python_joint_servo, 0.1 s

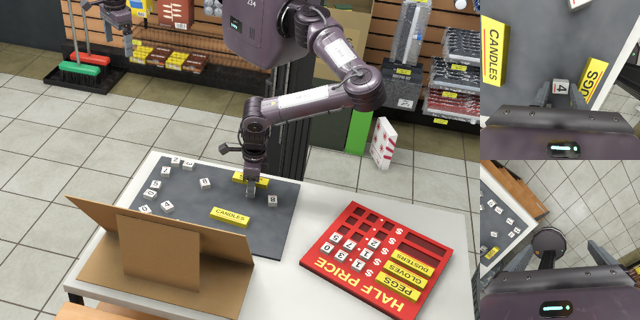R joints -39 143 53 107 -77 36 150, 463 -202 331, 0 0 -100, 0 -100 0, 110. L joints 77 74 -106 122 -67 -18 -91, 330 297 30, 0 0 -100, -72 -70 0, 40. Torso joints 775. Base. Camera 1156 1171 1084, -52 -59 -62, -77 63 5
right.servo_j([-0.675, 2.490, 0.918, 1.862, -1.343, 0.634, 2.622])
right.gripper.move(0.110)
left.servo_j([1.338, 1.286, -1.857, 2.123, -1.162, -0.320, -1.587])
left.gripper.move(0.040)
torso.move(0.775)
base.move(0.000, 0.000, 0.000)

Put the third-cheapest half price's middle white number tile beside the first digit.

left.servo_j([1.337, 1.285, -1.857, 2.119, -1.160, -0.319, -1.590])
left.gripper.move(0.024)
